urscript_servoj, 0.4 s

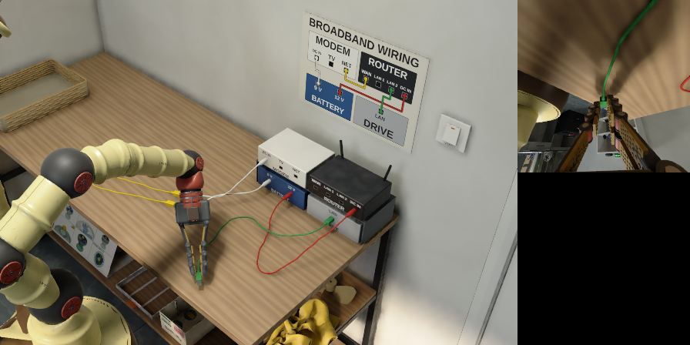R joints -26 -27 81 70 -29 87 144, 398 33 44, -21 -63 -74, 95 -31 1, 14. Torso joints 27. Camera 24 -1048 1277, 36 69 -62, 89 -45 0
servoj([-0.4555, -0.4643, 1.4190, 1.2210, -0.5001, 1.5258, 2.5191])
rq_move(228)
set_torso([0.027])

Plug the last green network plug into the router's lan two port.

servoj([-0.4929, -0.5983, 1.3706, 1.2625, -0.6502, 1.5025, 2.2188])
rq_move(255)
